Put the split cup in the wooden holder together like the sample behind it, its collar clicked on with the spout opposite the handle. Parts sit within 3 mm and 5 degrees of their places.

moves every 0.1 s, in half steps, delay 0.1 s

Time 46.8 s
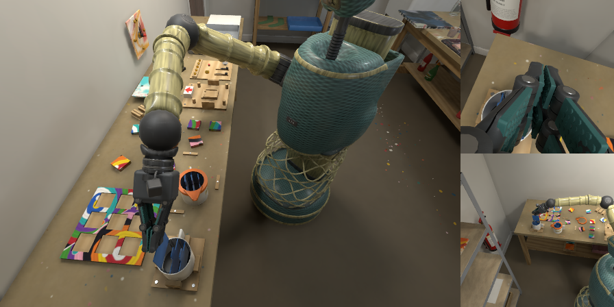C550 R461617289492566425400500510001e461577452

hold
R499508502
R497516503498500499500
R497522501
R499528502
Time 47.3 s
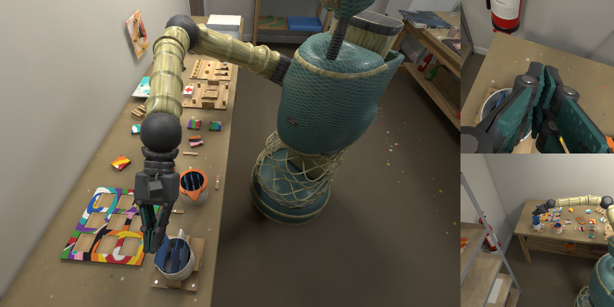C550 R461620289493566425400500510001e460578453

R502544501
R502558501
R500562500
R500554500
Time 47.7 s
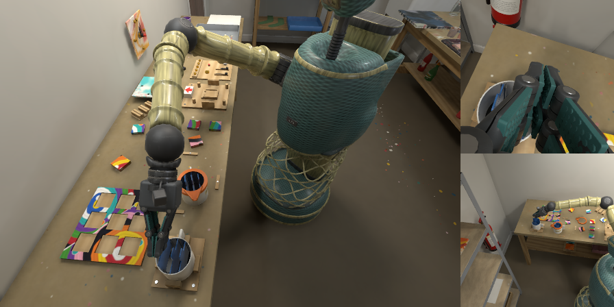C550 R461632289493566425401500510001e458582452

R502540501
R502526501
R500512500
hold
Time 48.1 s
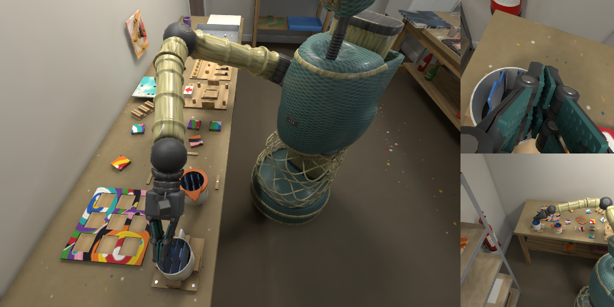C550 R461637289493565425400500510001e458583452

hold
R500506500501500498510
R500506500501500498507
hold
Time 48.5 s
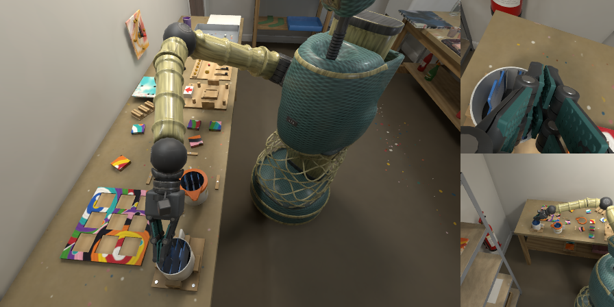C550 R461638290493566425401501510013e457584452

R501498498
R502484501
R498466506
R495444517
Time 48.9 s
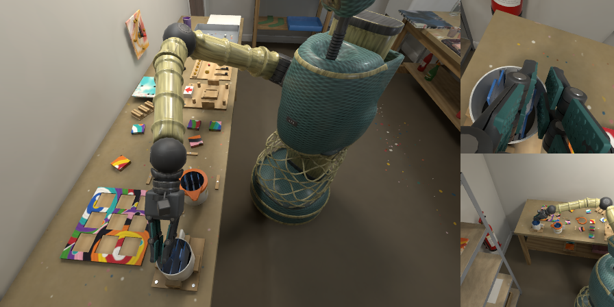C550 R460633290493566425400501510013e458583453

R496430531502502501500
R494440554502506501503
R489468582502512501500
R483494599503514499514
